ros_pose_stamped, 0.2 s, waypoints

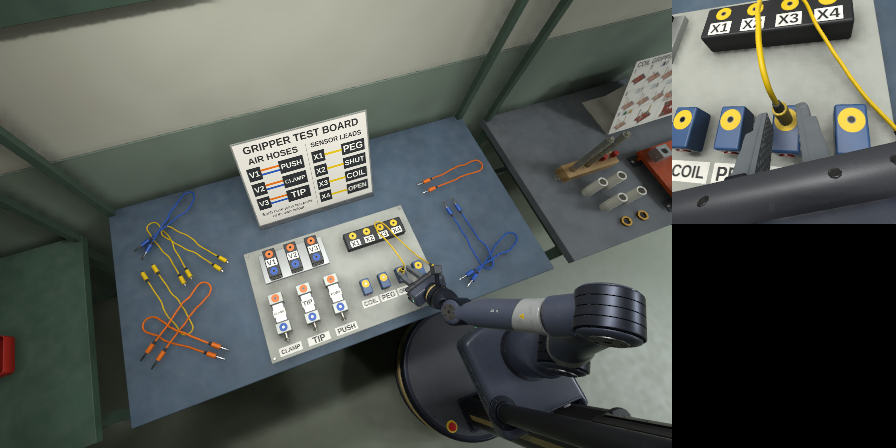R 406 275 62, 74 19 -65, 26 -96 1, 25. Base. Camera 241 605 1086, 35 -16 -92, -34 -94 3
pose: {position: {x: 0.4065, y: 0.2751, z: 0.0619}, orientation: {x: -0.899, y: -0.123, z: -0.418, w: 0.051}}
gripper: {position: 0.0246}
base: {forward: 0.0000, left: 0.0000, turn_left: 0.000}

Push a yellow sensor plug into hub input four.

pose: {position: {x: 0.3883, y: 0.2711, z: 0.0873}, orientation: {x: -0.898, y: -0.124, z: -0.418, w: 0.051}}
